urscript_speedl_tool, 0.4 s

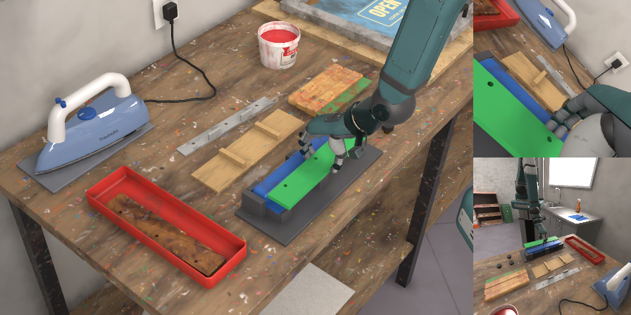R 161 874 948, -2 100 6, -76 -5 65, 47, tips 15 16 124, 21 77 126, 4 78 125. Base. Camera 955, -1 67 74, 100 1 0

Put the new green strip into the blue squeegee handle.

speedl(in_tool([0.000, -0.002, 0.013, -0.12, -0.01, 0.00]), a=5)
rq_move(169)
set_thumb([0.000, 0.000, 0.000])
set_index([0.000, 0.000, 0.000])
set_middle([0.000, 0.000, 0.000])
set_base([0.000, 0.000, 0.000])
